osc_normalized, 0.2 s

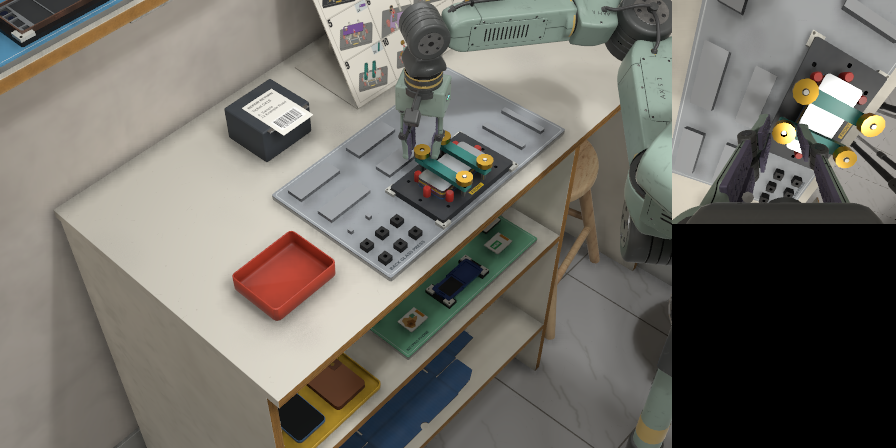R 670 20 932, 0 -1 -100, -90 -43 0, 34. Base. Camera -127 984 2080, 50 -46 -73, -72 -69 -5

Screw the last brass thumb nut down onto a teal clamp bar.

[0.000, -0.001, -0.003, 0.002, -0.003, 0.713, 0.29, 0.000, 0.000, 0.000]
